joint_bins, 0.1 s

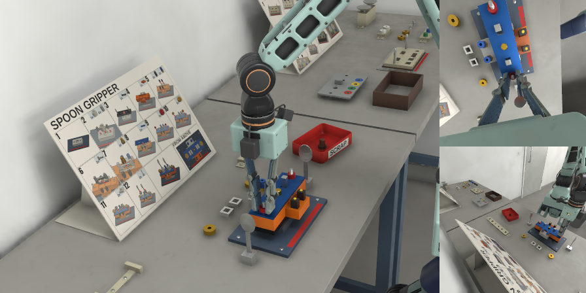R joints -4 20 16 115 -7 47 -55, 433 133 99, -1 0 -100, -98 18 1, 17. Torso joints 294. Base. Camera 122 1139 814, 32 -82 -48, -94 -32 -8

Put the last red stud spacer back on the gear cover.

128 129 128 128 128 127 128 17 128 128 128 128
